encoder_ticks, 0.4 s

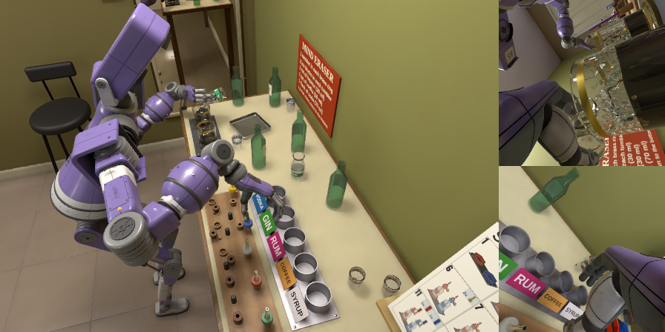R joints 131 87 -92 129 55 -91 41, 430 -418 202, -8 -42 -90, 98 -18 -1, 64, tips 15 7 124, 21 87 125, 4 86 125, -13 87 121. L joints 14 20 42 112 124 -75 -141, 419 319 161, 97 -24 0, 22 89 -39, 44, tips 15 -12 124, 24 -71 125, 7 -70 125, -10 -43 55. Torso joints 418. Base. Camera 281 -986 956, 15 71 -69, 97 -25 -4
3536,3038,997,3517,2671,1012,2512,64,15,7,124,21,87,125,4,86,125,-13,87,121,2206,2271,2528,3321,3461,1199,445,44,15,-12,124,24,-71,125,7,-70,125,-10,-43,55,418,0,0,2048

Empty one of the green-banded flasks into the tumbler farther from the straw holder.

3536,3038,997,3517,2671,1012,2511,65,16,7,124,21,87,125,4,86,125,-13,87,121,2211,2260,2532,3317,3470,1189,424,29,18,-50,114,22,-51,119,6,-52,118,-10,-43,55,418,0,0,2048
